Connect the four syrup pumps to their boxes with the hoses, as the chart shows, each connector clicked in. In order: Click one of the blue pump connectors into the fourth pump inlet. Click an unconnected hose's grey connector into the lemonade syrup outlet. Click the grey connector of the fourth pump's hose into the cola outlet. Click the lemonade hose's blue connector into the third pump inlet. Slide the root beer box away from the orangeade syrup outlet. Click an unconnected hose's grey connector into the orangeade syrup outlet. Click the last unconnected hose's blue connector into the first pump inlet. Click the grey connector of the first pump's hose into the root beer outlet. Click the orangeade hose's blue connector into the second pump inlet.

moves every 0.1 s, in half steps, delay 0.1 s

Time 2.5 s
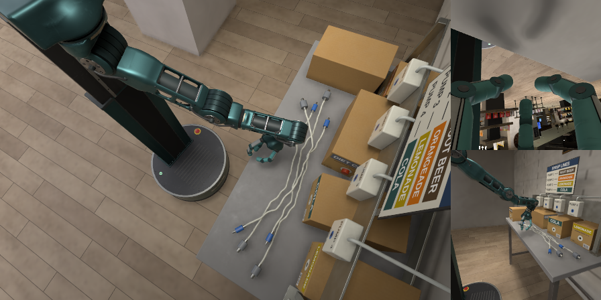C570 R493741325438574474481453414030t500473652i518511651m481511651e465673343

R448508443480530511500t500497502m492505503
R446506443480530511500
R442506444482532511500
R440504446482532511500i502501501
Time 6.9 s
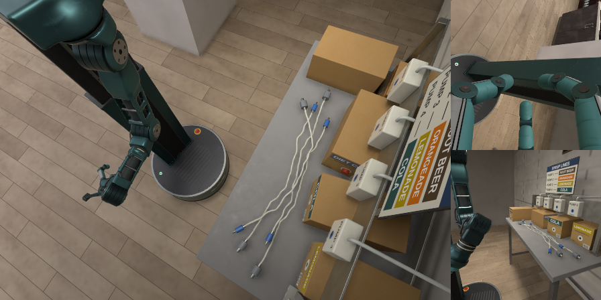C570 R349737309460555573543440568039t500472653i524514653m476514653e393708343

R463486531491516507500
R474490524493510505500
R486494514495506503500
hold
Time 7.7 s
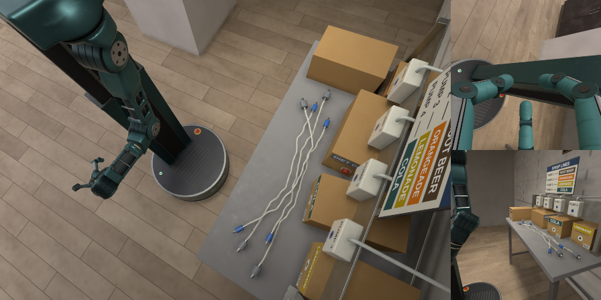C570 R343735315465558574552447567039t500472653i524514653m476514653e392708345

B510500511
B520500524
B531501537
B540502548
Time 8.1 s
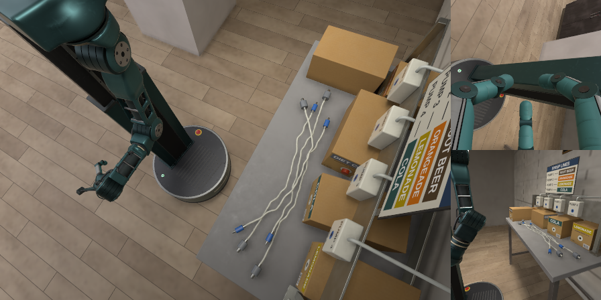C570 R349735311462558572549447569039t500472653i524514653m476514653e396708343

B549502556
B555503563
B562504571
R504500501 B565505576
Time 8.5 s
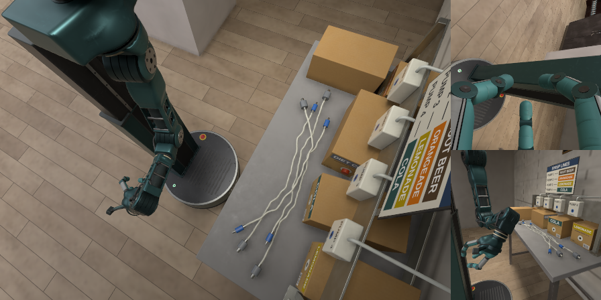C570 R379735294450558564536447576039t500472653i524514653m476514653e417708335

B568505577
B570505579
B570505578
R500498502500498500500 B568505578
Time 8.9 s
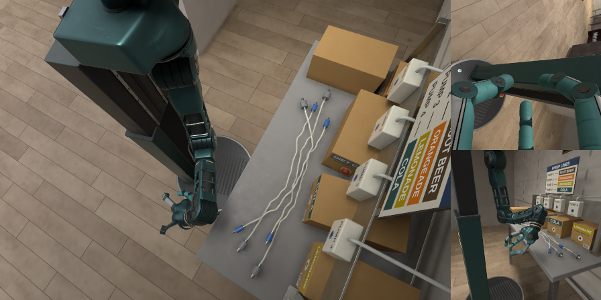C570 R422735280436558551518447583039t500472653i524514653m476514653e449708329

B563505573
B558504566
B552503558
B545503550
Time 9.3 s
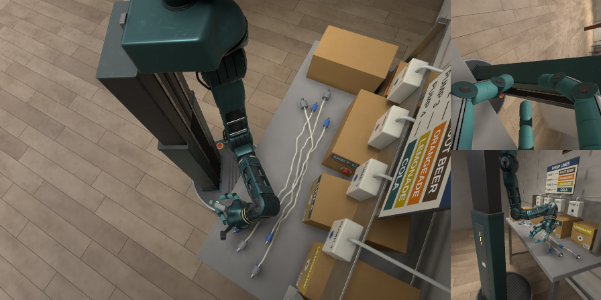C570 R464735277427558536499447585039t500472653i524514653m476514653e480708331

B536502541
B526502529
R494500499500502500500 B516501517
B506501507
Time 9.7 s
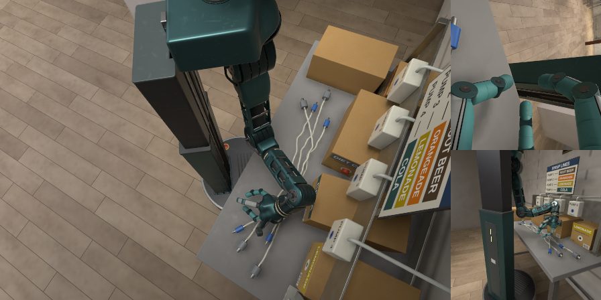C570 R486735279423557527490447584039t500472653i524514653m476514653e498708335

B498501507
B493501516
B489501529
B485500541
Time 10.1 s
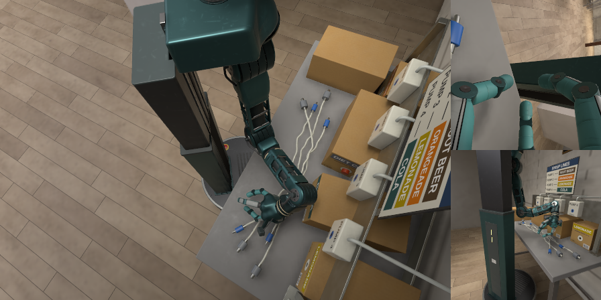C570 R486735279422558526488447584039t500472653i524514653m476514653e498708335

R502500502 B482500551
B479500559
B475499565
B472499574
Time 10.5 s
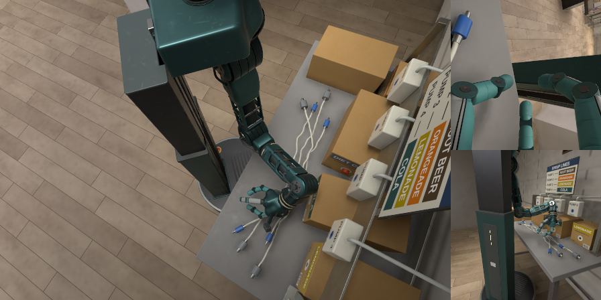C570 R487735281420558515477447581039t500472653i524514653m476514653e493708338

B470498581
R500500500 B469498585
B467497588
R500500500500498500500 B467497590
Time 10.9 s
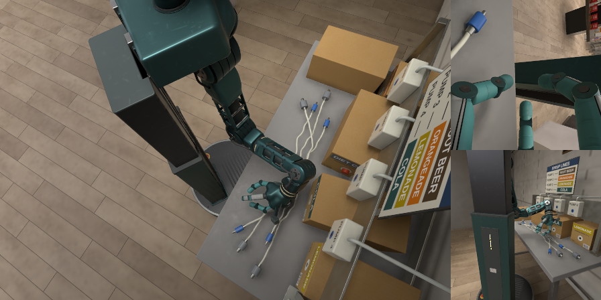C570 R489735283418558497460447575039t500472653i524514653m476514653e482708340

B466497590
B467497587
B468497584
B469497580
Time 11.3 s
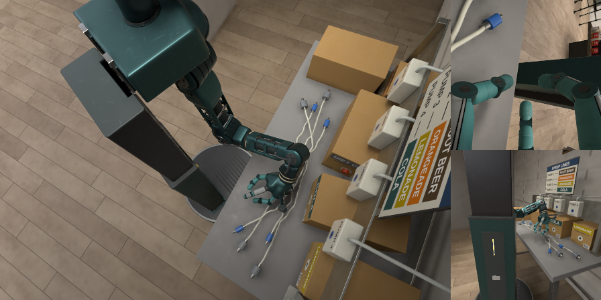C570 R490735286422558477442447562039t500472653i524514653m476514653e470708340

B471497574
B474497567
B477498558
R502500500 B480498548
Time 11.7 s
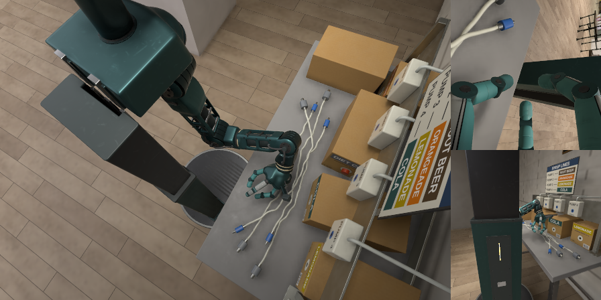C570 R491735289428558461431447548039t500472653i524514653m476514653e460708337

R502500500500502500500 B484498538
B488499529
B492499518
R500500500 B496499508
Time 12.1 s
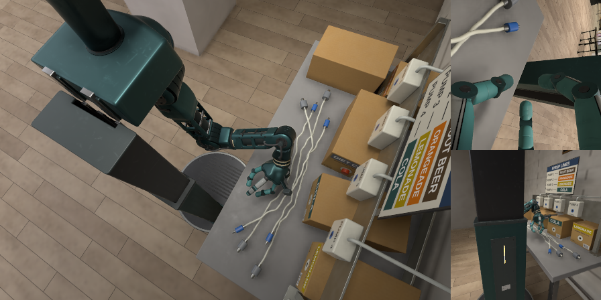C570 R492735290433558454426447541039t500472653i524514653m476514653e455708334

hold
hold
hold
hold
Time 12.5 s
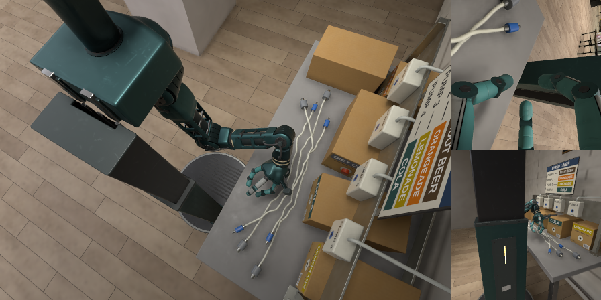C570 R492735290433558453426447541039t500472653i524514653m476514653e454708333

hold
R498502486498504498500 B500500500
R497506471497508495500
R496512447495512493500
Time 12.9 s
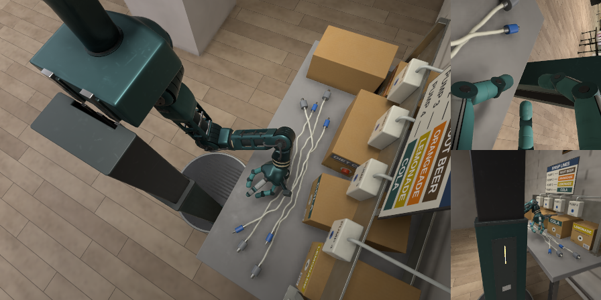C570 R491735288433558454426448543039t500472653i524514653m476514653e454708333

R494516426493516493500
R491520414491520491500
R491522414490520488500
R492524424490516488500
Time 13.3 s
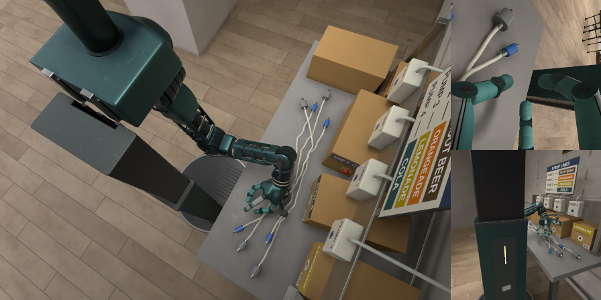C570 R489739273430560460430454555039t500472653i524514653m476514653e456708329

R493526442493512491500
R497526467497508495500
R498522488
R500512498
